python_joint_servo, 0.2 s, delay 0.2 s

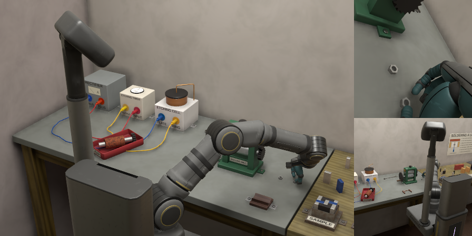R joints 28 44 -16 70 52 67 -96, 530 -241 9, 0 0 -100, 82 58 0, 11, tips 14 23 91, 15 56 92, 5 37 62. Torso joints 456. Base. Camera -874 -621 961, 76 46 -45, 51 -86 -1
arm.servo_j([0.496, 0.763, -0.286, 1.224, 0.911, 1.166, -1.680])
arm.gripper.move(0.011)
arm.move_thumb(0.014, 0.023, 0.091)
arm.move_index(0.015, 0.056, 0.092)
arm.move_middle(0.005, 0.037, 0.062)
torso.move(0.456)
base.move(0.000, 0.000, 0.000)

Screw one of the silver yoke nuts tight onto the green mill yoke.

arm.servo_j([0.502, 0.783, -0.277, 1.231, 0.919, 1.148, -1.703])
arm.gripper.move(0.003)
arm.move_thumb(0.014, 0.028, 0.091)
arm.move_index(0.015, 0.050, 0.092)
